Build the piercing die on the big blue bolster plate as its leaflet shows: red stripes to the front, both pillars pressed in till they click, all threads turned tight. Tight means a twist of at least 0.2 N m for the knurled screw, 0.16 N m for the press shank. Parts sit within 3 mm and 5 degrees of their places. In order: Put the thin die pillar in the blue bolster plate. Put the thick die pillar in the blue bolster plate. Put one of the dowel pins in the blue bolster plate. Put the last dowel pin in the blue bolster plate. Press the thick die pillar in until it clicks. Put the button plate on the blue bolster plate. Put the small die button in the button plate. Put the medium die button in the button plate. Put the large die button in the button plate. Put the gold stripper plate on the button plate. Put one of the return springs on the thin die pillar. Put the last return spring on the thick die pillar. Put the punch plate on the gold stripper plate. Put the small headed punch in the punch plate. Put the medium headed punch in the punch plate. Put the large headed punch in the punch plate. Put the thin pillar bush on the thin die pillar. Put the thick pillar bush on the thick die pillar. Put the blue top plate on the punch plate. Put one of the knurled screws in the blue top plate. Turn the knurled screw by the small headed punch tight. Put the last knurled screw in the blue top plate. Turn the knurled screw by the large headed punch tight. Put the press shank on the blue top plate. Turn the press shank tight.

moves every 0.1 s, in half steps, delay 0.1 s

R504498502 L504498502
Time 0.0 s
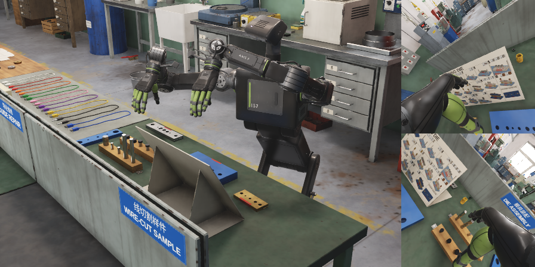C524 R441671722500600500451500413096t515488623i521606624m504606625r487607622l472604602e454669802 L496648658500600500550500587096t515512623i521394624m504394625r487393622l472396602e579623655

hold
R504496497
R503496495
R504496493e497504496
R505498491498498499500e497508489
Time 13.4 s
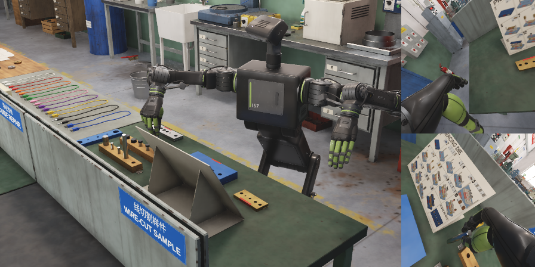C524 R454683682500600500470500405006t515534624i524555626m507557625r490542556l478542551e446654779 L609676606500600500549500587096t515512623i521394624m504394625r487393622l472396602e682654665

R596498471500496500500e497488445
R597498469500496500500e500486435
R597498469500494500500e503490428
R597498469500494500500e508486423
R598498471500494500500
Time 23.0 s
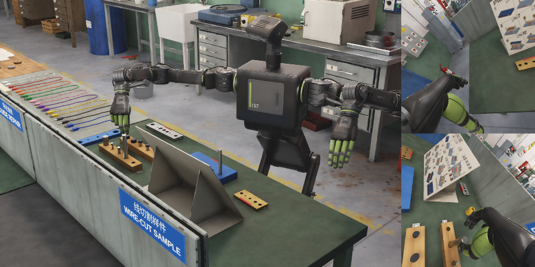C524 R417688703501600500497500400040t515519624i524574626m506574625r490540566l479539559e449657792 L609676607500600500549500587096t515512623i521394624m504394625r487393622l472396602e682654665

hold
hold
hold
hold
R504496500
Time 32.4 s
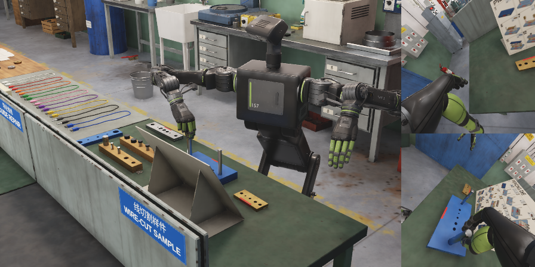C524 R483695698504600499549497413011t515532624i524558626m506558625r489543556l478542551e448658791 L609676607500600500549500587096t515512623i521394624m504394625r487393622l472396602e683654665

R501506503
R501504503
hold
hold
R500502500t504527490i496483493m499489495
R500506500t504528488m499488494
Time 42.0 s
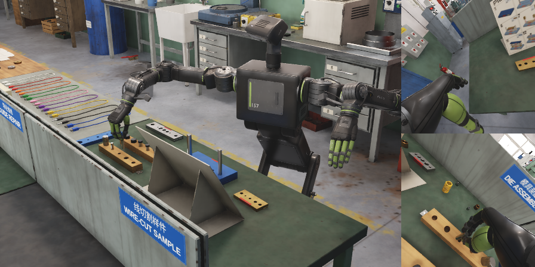C524 R415700711500600499434499425003t515536624i524554626m506554625r490542557l478542552e453657803 L609676607500600500549500587096t515512623i521394624m504394625r487393622l472396602e683654665

R598488458t500509498m500496498r500501499
R601490457501500498500t501510497i499494498m500495498
R602494455t501511497
R599496456
R599494456i498494497e480508438
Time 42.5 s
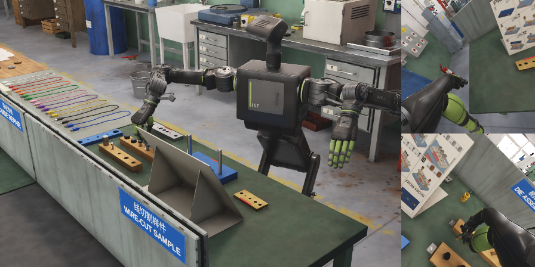C524 R443698698500600499434500425003t515536624i524554626m506554625r490543556l478542551e449659794 L609676607500600500549500587096t515512623i521394624m504394625r487393622l472396602e683654665

R599494456
R599496456502500501500
R599496456
R599494456
R598496458e503504389
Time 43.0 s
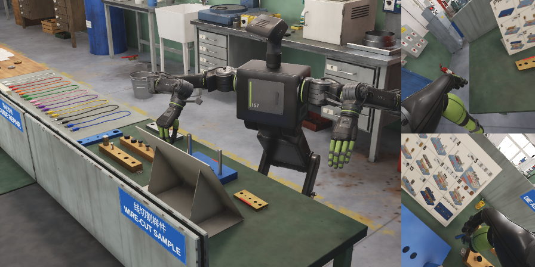C524 R470697686500600500434500425003t515536624i524554625m506554625r490543556l478542551e445663769 L609676607500600500549500587096t515512623i521394624m504394625r487393622l472396602e683654666

R600498459e510500384 Le500502500
R600498459
R600506459
R593512458e538484391
R578524466e534470416
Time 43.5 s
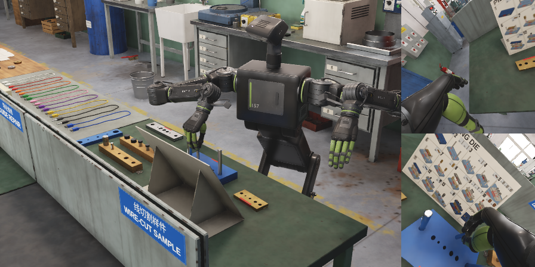C524 R497699674500600500434500425003t515536624i524554625m506554625r490543556l478542551e452662737 L609676606500600500549500587096t515512623i521394624m504394625r487393622l472396602e683654665

R557530476e528480440 Le500502500
R532530490
R513524497
R504512502
hold
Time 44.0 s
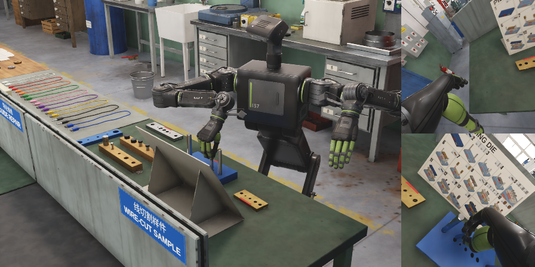C524 R506705670500600500434500425003t515536624i524554625m506554625r490543556l478542551e456661729 L609676607500600500549500587096t515512623i521394624m504394625r487393622l472396602e683654665

hold
hold
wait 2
R495498504
hold
hold
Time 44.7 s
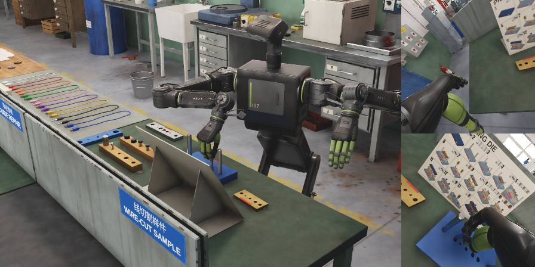C524 R506706670500600500434500425003t515536624i524554625m506554625r490543556l478542551e456662729 L609676606500600500549500587096t515512623i521394624m504394625r487393622l472396602e683654665

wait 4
R501500503501500503500
R504502505e505490491
R504502505503500504500e505482489
R502502505503500504500e505478491
R500506504503500504500
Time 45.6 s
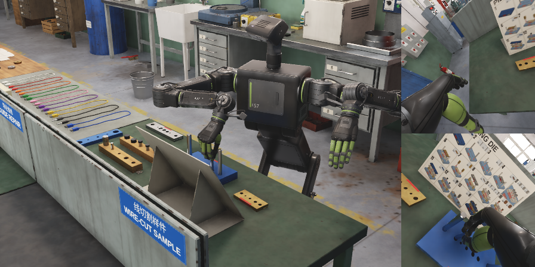C524 R507706671498600502434500425003t515536624i524554625m506554625r490543556l478542551e457658727 L609676606500600500549500587096t515512623i521394624m504394625r487393622l472396602e683654665

R500508504
R501506503
R499508502
R499510502
R498510504
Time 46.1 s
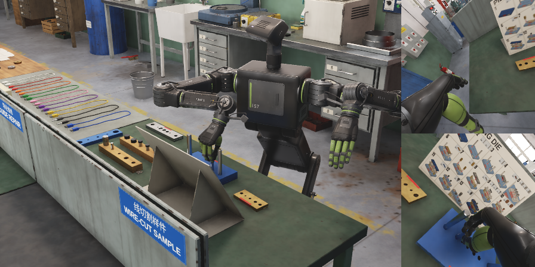C524 R507709671497600503434500425003t515536624i524554625m506554625r490543556l478542551e457659727 L609676606500600500549500587096t515512623i521394624m504394625r487393622l472396602e682655665

R498508504
R499508502
R499508502
R499508502
R498508504t500510497i499494498m499494497
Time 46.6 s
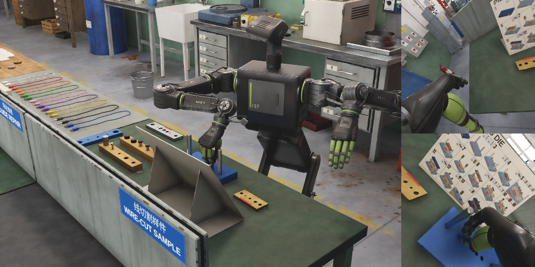C524 R507712671497600503434500424003t515536624i524554625m506554625r490543556l478542551e457661727 L609676606500600500549500587096t515512623i521394624m504394625r487393622l472396602e682655665

R498508504
R498506504
R499504502t499507498i499496499m500497498
hold
R499498502t500508498
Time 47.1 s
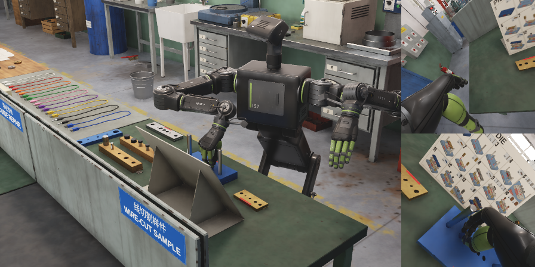C524 R507714671497600503434500425002t515536624i524554626m506553625r490543556l478542551e457662727 L609676606500600500549500587096t515512623i521394624m504394625r487393622l472396602e682654665

Rt500509497i498495498m500496498
hold
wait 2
R498498504
hold
Rt500504499i500497499m500498499
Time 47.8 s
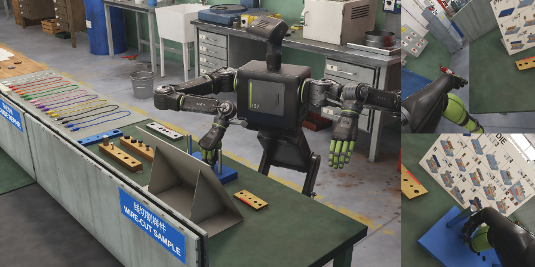C524 R507714671497600503434500425002t514536624i524555625m506553625r490543556l478542551e457662727 L609676606500600500549500587096t515512623i521394624m504394625r487393622l472396602e682654665

Rt500499500i500501500m500501500
Rt500498500i500503500m500503500
Rt500496500i500504500m500504500
Rt500490500i500512500m500513500r500499502l500499502
Rt500492500r500499504l501498503
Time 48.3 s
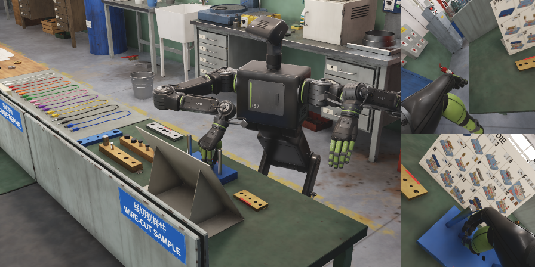C524 R506714671497600503434500425010t514533624i524558626m506557625r490543556l478542551e457662727 L609676606500600500549500587096t515512623i521394624m504394625r487393622l472396602e682654665

Rt500496500i499506500m500508500r500497505l501497504
Rr500499506l501498503
Rt501501500i500499500l501499503
Rr500501503
Rr500500502l500500502
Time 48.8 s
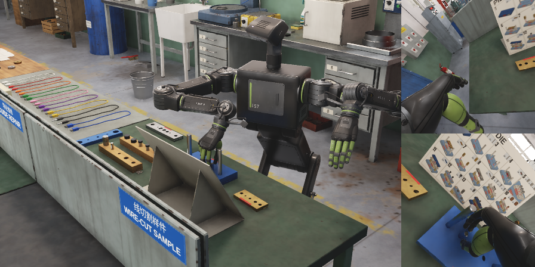C524 R506714671497600503434500425024t515527624i524566626m506567625r490541564l479538557e457662727 L609676606500600500549500587096t515512623i521394624m504394625r487393622l472396602e682655665

Rr500500502
Rt500498500i500502499m500501500l500500501
R499484502t500497500i500503499m500503500r500500501l500500501
R498460504i500503500l500501501
R487434512500496500500
R470416518498492499500
R446422531498488499500
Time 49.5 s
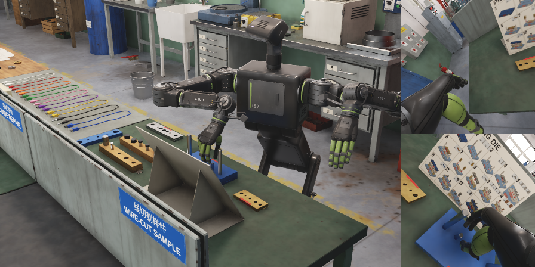C524 R505703672497600502436500423030t515524624i524570625m506570625r490541566l478539559e454656731 L609676606500600500549500587096t515512623i521394624m504394625r487393622l472396602e682655665

R424444542500484500500
R409468550501484498500e459490628
R404486552499484497500e467502643
R404498552498482499500e483510644
R405504550500482500500
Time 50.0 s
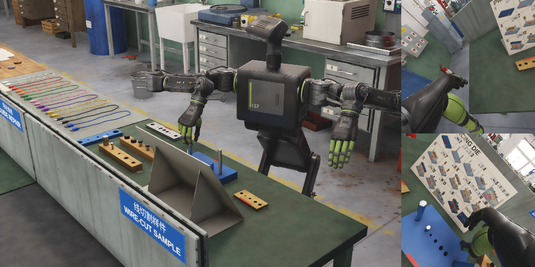C524 R485693682497600501446500416030t515524624i524570625m506570625r490541566l478539559e446653758 L609676607500600500549500587096t515512623i521394624m504394625r487393622l472396602e682654665

R405508550501482498500
R404508552498482499500
R402510551498484499500
R402508551498484499500
R403508549500482500500
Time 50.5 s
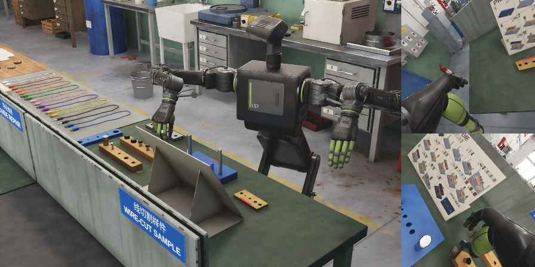C524 R455695697498600500462500407030t515524624i524570625m506570625r490541566l478539559e450657797 L609676607500600500549500587096t515512623i521394624m504394625r487393622l472396602e682654665

R403510549500482500500
R406510548498482499500
R405508550498482499500
R403508549500482500500
R403510549500482500500
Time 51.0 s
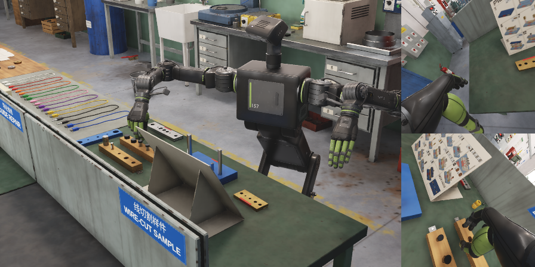C524 R428698711500600499478499402030t515524624i524570625m506570625r490541566l478539559e455657807 L609676607500600500549500587096t515512623i521394624m504394625r487393622l472396602e682654665

R406512548500482500500
R406514548500482500500
R413518543499484502500
R425520536499486502500
R445520528502490501500
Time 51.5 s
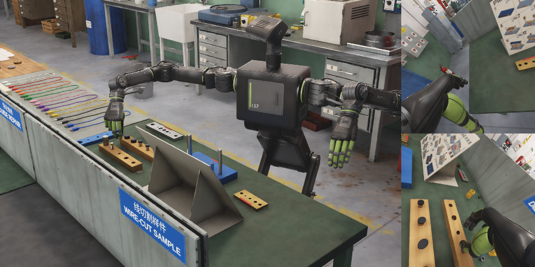C524 R405702722501600499493499400030t515524624i524570625m506570625r490541566l478539559e453657803 L609676607500600500549500587096t515512623i521394624m504394625r487393622l472396602e682654665

R469520518502494501500
R487514507
R496504503
hold
hold
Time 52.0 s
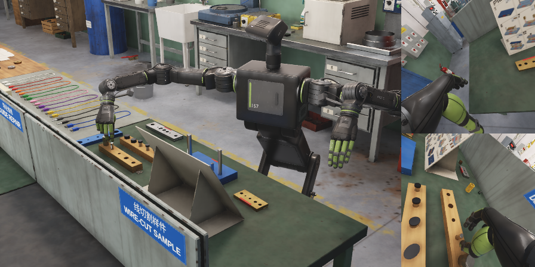C524 R396707727500600500498500400030t515524624i524570625m506570625r490541566l478539559e451658799 L609676607500600500549500587096t515512623i521394624m504394625r487393622l472396602e682654665

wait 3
R503498499
R504496497
hold
hold
R502498501
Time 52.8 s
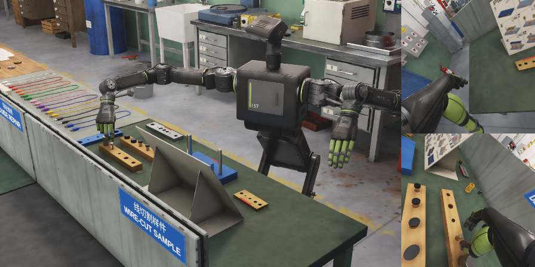C524 R397707726500600500498500400030t515524624i524570625m506570625r490541566l478539559e451658799 L609676607500600500549500587096t515512623i521394624m504394625r487393622l472396602e682654665

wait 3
R500508500
R500520500499498502500
R500526500
R500526500
R500522500
